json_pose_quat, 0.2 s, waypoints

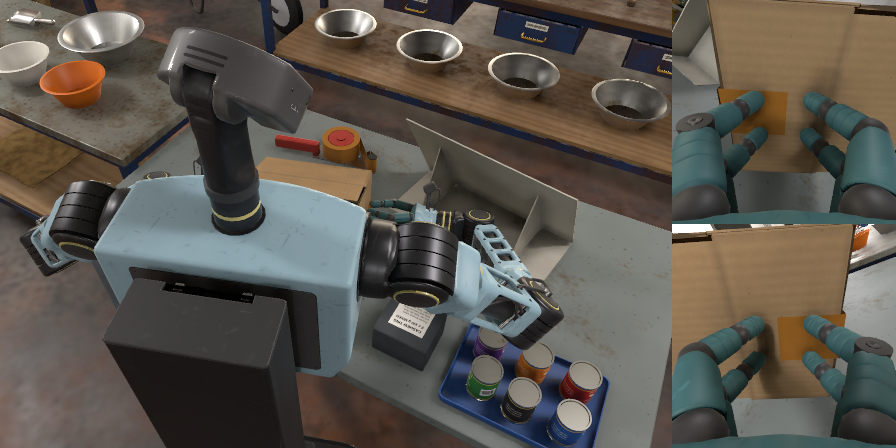R 436 -135 952, 1 100 -1, 90 -1 -43, 32, tips 18 -24 131, 19 24 131, -19 25 131, -19 -26 131. L 437 142 953, 0 -100 1, -90 0 43, 31, tips 19 23 131, 19 -24 131, -19 -23 131, -19 23 131. Base. Camera -413 -219 1839, 67 13 -73, 18 -98 -1
{"right": {"position": [0.436, -0.135, 0.952], "rotation": [0.592, -0.603, -0.379, -0.378], "gripper": 0.032, "thumb": [0.018, -0.024, 0.131], "index": [0.019, 0.024, 0.131], "middle": [-0.019, 0.025, 0.131], "ring": [-0.019, -0.026, 0.131]}, "left": {"position": [0.437, 0.142, 0.953], "rotation": [0.599, 0.595, -0.376, 0.381], "gripper": 0.031, "thumb": [0.019, 0.023, 0.131], "index": [0.019, -0.024, 0.131], "middle": [-0.019, -0.023, 0.131], "ring": [-0.019, 0.023, 0.131]}, "base": [0.000, 0.000, 0.000]}

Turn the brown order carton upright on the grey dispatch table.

{"right": {"position": [0.435, -0.132, 0.944], "rotation": [0.612, -0.661, -0.294, -0.319], "index": [0.019, 0.025, 0.131], "middle": [-0.019, 0.023, 0.132], "ring": [-0.019, -0.023, 0.131]}, "left": {"position": [0.436, 0.139, 0.943], "rotation": [0.615, 0.658, -0.298, 0.316], "gripper": 0.034, "thumb": [0.018, 0.024, 0.132], "index": [0.019, -0.026, 0.132]}}
